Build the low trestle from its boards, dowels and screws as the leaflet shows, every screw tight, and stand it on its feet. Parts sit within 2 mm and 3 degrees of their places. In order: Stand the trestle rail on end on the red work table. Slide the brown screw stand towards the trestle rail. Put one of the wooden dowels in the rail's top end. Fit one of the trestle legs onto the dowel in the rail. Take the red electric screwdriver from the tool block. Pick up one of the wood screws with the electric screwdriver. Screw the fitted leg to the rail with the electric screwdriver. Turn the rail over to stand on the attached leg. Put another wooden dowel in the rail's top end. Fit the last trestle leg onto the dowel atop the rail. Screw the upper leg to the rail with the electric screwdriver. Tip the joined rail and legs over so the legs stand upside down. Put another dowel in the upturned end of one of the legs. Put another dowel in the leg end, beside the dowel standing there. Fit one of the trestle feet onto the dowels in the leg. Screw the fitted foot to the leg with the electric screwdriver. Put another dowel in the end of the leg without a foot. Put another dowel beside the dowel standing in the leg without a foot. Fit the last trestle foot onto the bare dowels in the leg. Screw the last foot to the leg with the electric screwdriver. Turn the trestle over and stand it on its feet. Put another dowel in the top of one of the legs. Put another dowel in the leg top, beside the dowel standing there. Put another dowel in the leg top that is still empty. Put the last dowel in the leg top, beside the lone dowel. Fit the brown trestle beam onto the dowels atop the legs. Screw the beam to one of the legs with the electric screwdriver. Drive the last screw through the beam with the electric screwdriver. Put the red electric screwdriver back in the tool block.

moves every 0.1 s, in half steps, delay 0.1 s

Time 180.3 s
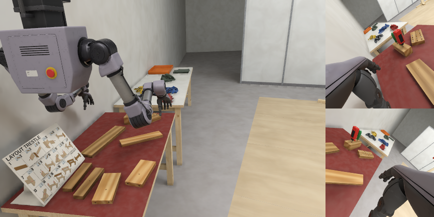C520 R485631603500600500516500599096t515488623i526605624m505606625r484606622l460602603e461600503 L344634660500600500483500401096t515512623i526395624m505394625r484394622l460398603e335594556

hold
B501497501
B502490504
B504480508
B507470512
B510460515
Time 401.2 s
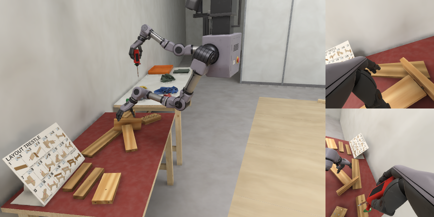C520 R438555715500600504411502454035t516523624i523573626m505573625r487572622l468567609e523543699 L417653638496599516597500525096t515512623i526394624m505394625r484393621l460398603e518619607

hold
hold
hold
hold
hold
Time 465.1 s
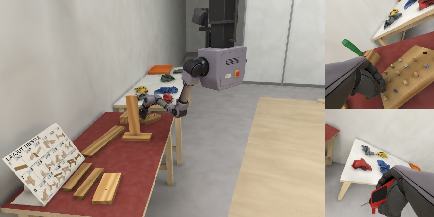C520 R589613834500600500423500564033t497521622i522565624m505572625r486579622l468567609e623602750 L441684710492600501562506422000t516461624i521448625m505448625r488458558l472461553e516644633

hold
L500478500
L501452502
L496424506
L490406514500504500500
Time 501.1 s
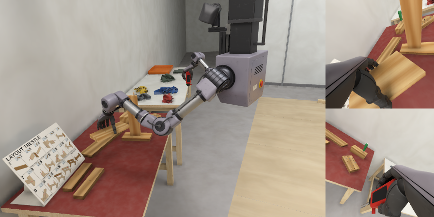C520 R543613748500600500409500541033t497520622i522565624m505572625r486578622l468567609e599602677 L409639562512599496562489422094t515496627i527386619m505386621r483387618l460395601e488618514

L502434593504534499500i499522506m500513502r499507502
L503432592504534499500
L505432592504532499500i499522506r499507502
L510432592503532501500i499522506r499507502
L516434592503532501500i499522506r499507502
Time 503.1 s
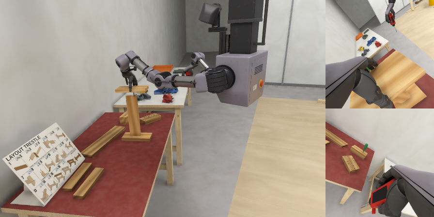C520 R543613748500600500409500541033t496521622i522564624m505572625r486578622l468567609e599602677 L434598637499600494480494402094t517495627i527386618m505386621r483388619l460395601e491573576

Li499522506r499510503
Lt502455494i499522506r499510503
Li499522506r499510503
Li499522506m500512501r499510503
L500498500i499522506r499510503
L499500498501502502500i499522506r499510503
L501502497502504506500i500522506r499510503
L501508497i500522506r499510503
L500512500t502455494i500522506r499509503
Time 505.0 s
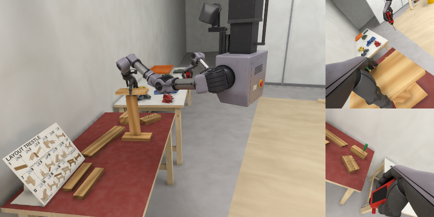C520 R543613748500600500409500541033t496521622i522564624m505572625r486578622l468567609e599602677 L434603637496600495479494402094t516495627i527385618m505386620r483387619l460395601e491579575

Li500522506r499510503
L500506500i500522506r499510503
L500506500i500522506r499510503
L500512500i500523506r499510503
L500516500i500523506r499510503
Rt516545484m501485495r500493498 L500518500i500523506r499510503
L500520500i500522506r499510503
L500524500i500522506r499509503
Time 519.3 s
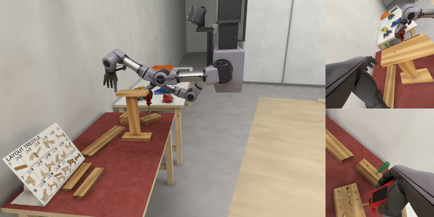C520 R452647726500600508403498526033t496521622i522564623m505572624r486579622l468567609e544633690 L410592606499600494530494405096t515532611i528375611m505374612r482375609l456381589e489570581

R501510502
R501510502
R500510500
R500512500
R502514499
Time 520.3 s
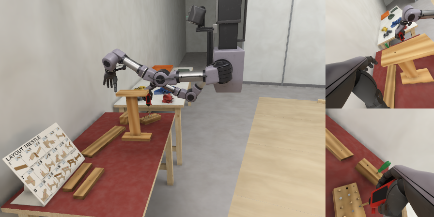C520 R452649726500600509403498526033t496520622i522564623m505572624r486579622l468567609e544633690 L410592606499600494530494405096t515532611i528375611m505374612r482375609l456381589e489570581

R504500499
R504488499
R502476499
R498462501
R498456501
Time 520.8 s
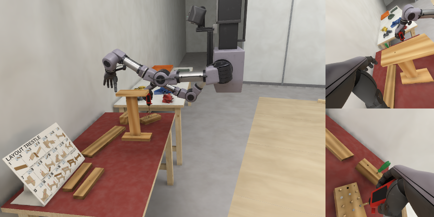C520 R452647726500600509403498526033t497520622i522565623m505572624r486579622l468567609e544633690 L410592606499600494530494405096t515532611i528375611m505374612r482375609l456381589e489570581

R498452501
R498456501
R498466501
R500478500
R500488500
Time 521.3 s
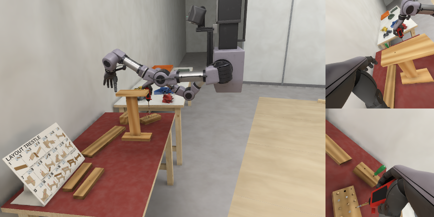C520 R452637726500600509403498526033t497520622i522565623m505572624r486579622l468567609e540630691 L410591606499600494530494405096t515532611i528375611m505374612r482375609l456381589e489570581

hold
hold
hold
Rt513539488i499484494m501486496r499495500
Rt512532493i500487496m501488497r499496500
Rt511528495i500490497m501490497r499497500
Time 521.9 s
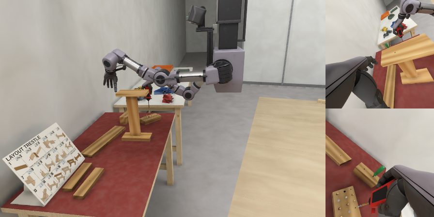C520 R452636726500600508403498526033t497520622i522565624m505572624r486579622l468567609e539629691 L410592606499600494530494405096t515532611i528375611m505374612r482375609l456381589e489570581

Rt511525495i500491497m501490497r499497500
Rt509523496i500491497m501491497r499498500
Rt508522496i500492497m501492497
Rt506520497i500491498m501492498
Ri500491498m501492498
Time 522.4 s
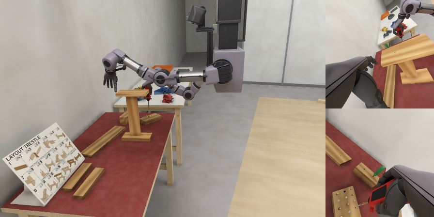C520 R452636726500600509403498526035t502520623i522568624m505572625r486578622l468567609e539629691 L410592606499600494530494405096t515532611i528375611m505374612r482375609l456381589e489570581

Rt505519496i500492498m501493498
Ri500491498m501493498
Rt504518497i500492498m501493498
Ri500492498m501493498
Ri500492498m501493498
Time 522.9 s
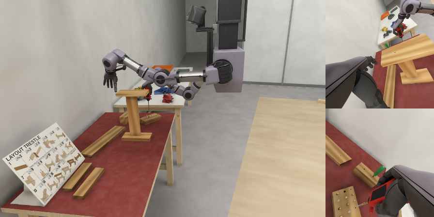C520 R452636726500600509403498526036t503520623i522569625m505573625r486578622l468567609e539629691 L410592606499600494530494405096t515532611i528375611m505374612r482375609l456381589e489570581

Ri500492498m501493498
Rt504517497i500492498m501493498
Rt505515498i500493499m501494499r500499500
Rt505514498i500494499m501494499
Rt505513498i500494499m501495499
Ri500495499m501496499r500498499
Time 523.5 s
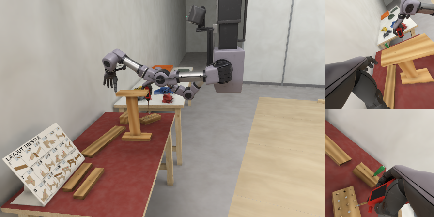C520 R452636726500600509403498526037t505519624i522569625m505573626r487577622l468567609e539629691 L410592606499600494530494405096t515532611i528375611m505374612r482375609l456381589e489570581

Rt504512499i500495499m501496499
Ri500494499m501496499
Ri500494499m501496499
Ri500494499m501496499
Rt503511498i500494498
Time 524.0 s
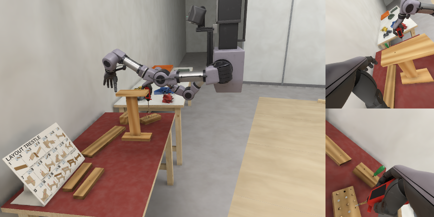C520 R452636726500600509403498526037t507519624i523570625m505573626r487576621l468567609e539629691 L410592606499600494530494405096t515532611i528375611m505374612r482375609l456381589e489570581

Ri500494498m501496498
Rm501496499
hold
hold
Rt498522494i500488497m501492497r500498500
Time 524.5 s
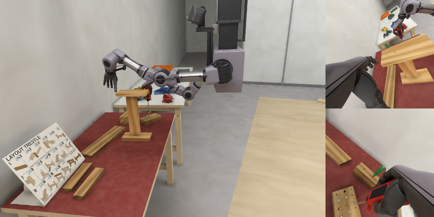C520 R452636726500600509403498526038t508519624i523571625m505573626r487576621l468567609e539629691 L410592606499600494530494405096t515532611i528375611m505374612r482375609l456381589e489570581

Rt499537487i499480494m501488496r500496500
Rt503546480i498475491m501485494r501494499
Rm501484495r501492499l500499500
Rt511545482i498477492m501483495l501498500
hold
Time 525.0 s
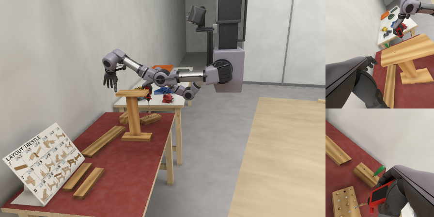C520 R452636726500600508403498526033t497522622i522566624m505573626r486579622l468567609e539629691 L410592606499600494530494405096t515532611i528375611m505374612r482375609l456381589e489570581

Rt513546482i499480493
Rm501484494
hold
hold
R500476500
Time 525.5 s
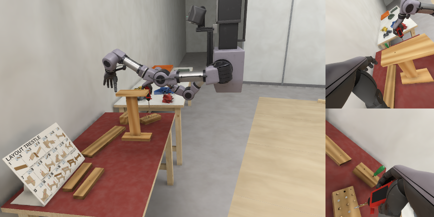C520 R452636726500600508403498526032t496521622i522565624m505572626r486579622l468566609e539629691 L410592606499600494530494405096t515532611i528375611m505374612r482375609l456381589e489570581

R500454500
R499450503500500500500
R499466503
R500480500t515546481m501484494
hold
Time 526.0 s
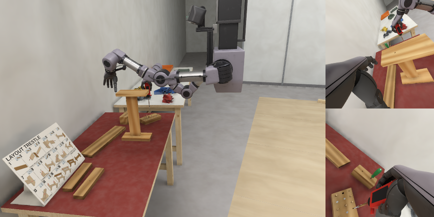C520 R452627726501600508403498526032t496521622i522565624m505572626r486579622l468566609e536626693 L410592606499600494530494405096t515532611i528375611m505374612r482375609l456381589e489570581

hold
hold
B499500500
B494497506
B486493513
B483492516
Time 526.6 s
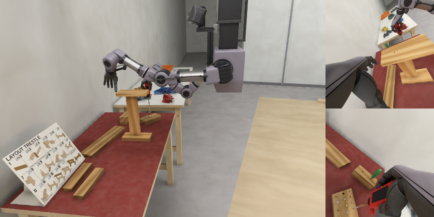C520 R452627725500600508403498525032t496521622i522565624m505572626r486579622l468566609e536626692 L411591605499600494531494405096t515532611i528375611m505374612r482375609l456381589e490570581

B488495510
hold
Rt516546482l499500500
hold
hold
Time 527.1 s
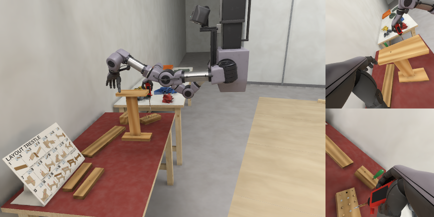C520 R454627723500600508403498523033t497521622i522565624m505572626r486579622l468566609e539626692 L416591601499600494533494406096t515532611i528375611m505374612r482375609l456381589e496570579

hold
hold
R489480487500494500500
R480462473503488501500
R467438456503480501500
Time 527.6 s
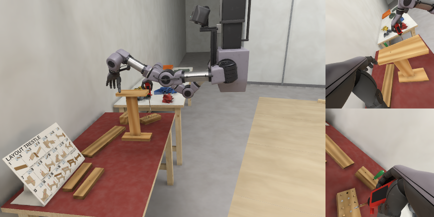C520 R453625721500600508402498520033t497521622i522565624m505572626r486578622l468566609e538625692 L417592601499600494533494406096t515532611i528375611m505374612r482375609l456381589e496570579

R461424446503476501500
R457414439503472503500
R455412435503470503500
R457412433503470501500
R457412435503470501500
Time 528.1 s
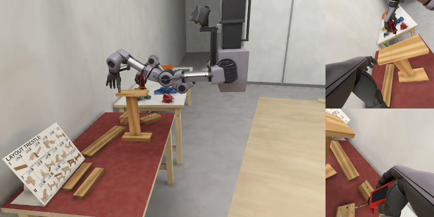C520 R443605706496599510400496497033t497521622i522565624m505572626r486578622l468566609e526613683 L416592601499600494533494406096t515532611i528375611m505374612r482375609l456381589e496570579

R459412434503470503500
R461412433501470504500
R465412432501470504500
R467412433503470503500
R469410431503470503500
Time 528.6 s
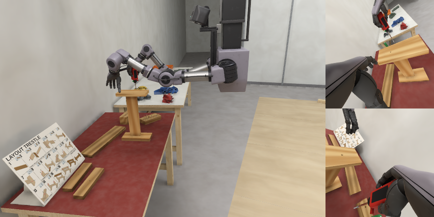C520 R433583689491599511405495470033t497521622i522565624m505572626r486578622l468566609e515593676 L416592601499600494533494406096t515532611i528375611m505374612r482375609l456381589e496570579

R472410429503470503500i499480492m501483493l499499500
R479412425503468501500
R487416422501468502500
R493418415501466502500
R500426411501464502500
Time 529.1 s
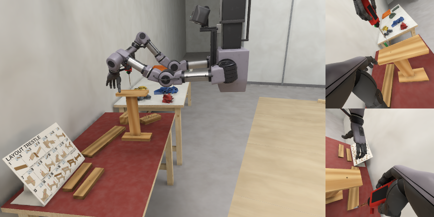C520 R427561669488599510417495445033t497521622i522565624m505572625r486578622l468566609e510570669 L416592601499600494533494406096t515532611i528375611m505374612r482375609l456381589e496570579

R507442406498464501500
R512458402498464501500l499500500
R512482409497466499500
R509502425497472499500
R507512449499480498500
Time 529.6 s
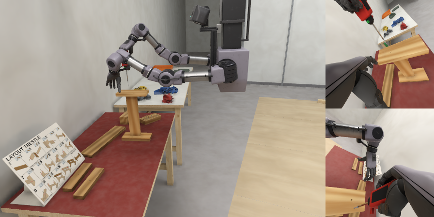C520 R429551645486599505438495421033t497521622i522565624m505572625r486578622l468567609e511553661 L416592601499600494533494406096t515532611i528375611m505374612r482375609l456381589e496570579

R506510468500486500500l499499500
R502504487
hold
R500498500
Rl499499500
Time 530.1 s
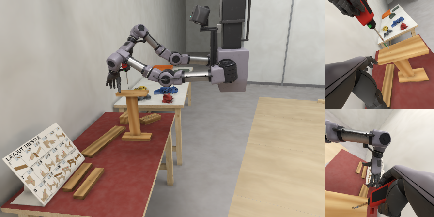C520 R430553639486599503445495417033t497521622i522565624m505572625r486578622l468566609e511553658 L416592601499600494533494406096t515532611i528375611m505374612r482375609l456381589e496570579

Rl499499500
Rl499500500
Rl499500500
Rl499500500
Rl499499500
R498498501t514546482l499499500
R496498499l499499500
R496498499498500501500l499499500
Rl499499500
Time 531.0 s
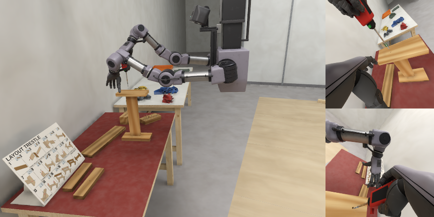C520 R429553639486599503445495417032t496521622i522565624m505572625r486578622l468567609e511553658 L416592601499600494533494406096t515532611i528375611m505374612r482375609l456381589e496570579

R501498502l499499500
Rt515546482l499500500
Rm501483492l499500500
Rl499499500
Rl499499500
Rl499499500
Rl499499500
R500502500l498499500
R499508498l498499500
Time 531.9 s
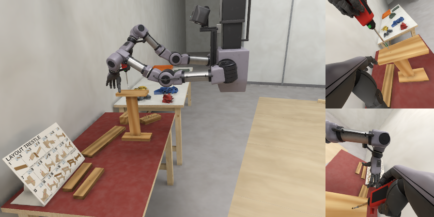C520 R429553639486599502445494417032t496521622i522565624m505572625r486578622l468567609e511554659 L416592601499600494533494406096t515532611i528375611m505374612r482375609l456381589e496570579

R499514498l498500500
R499516498l498500500
R500518500l498499500
R500516500l498499500
R500510500l498499500
